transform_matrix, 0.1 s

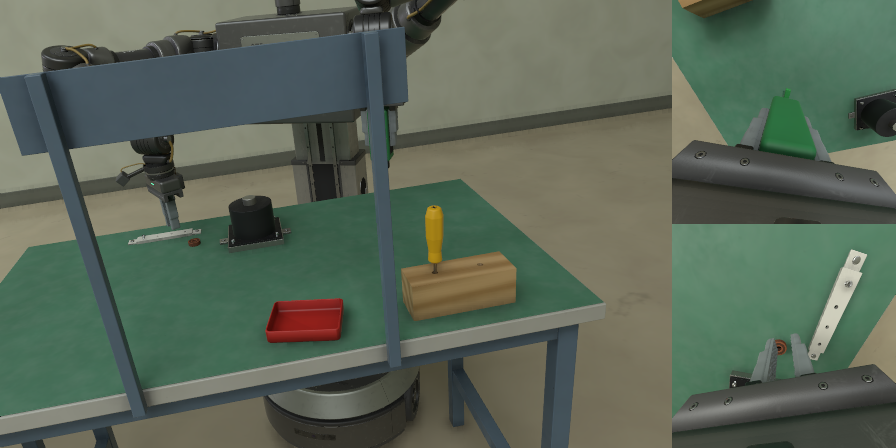R 444 -205 66, 0 0 -100, -57 -82 0, 21. L 396 316 254, 0 0 -100, 0 -100 0, 42. Base. Camera 1487 617 575, -85 -33 -41, -31 94 -10
right matrix: 0.822 -0.570 0.000 0.444 -0.570 -0.822 0.003 -0.205 -0.002 -0.002 -1.000 0.066; gripper: 0.021
left matrix: 1.000 0.000 -0.001 0.396 0.000 -1.000 -0.004 0.316 -0.001 0.004 -1.000 0.254; gripper: 0.042
base: 0.000 0.000 0.000

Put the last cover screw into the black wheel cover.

right matrix: 0.735 -0.678 0.000 0.435 -0.678 -0.735 0.003 -0.259 -0.002 -0.002 -1.000 0.064
left matrix: 1.000 0.000 -0.001 0.396 0.000 -1.000 -0.004 0.316 -0.001 0.004 -1.000 0.255; gripper: 0.030
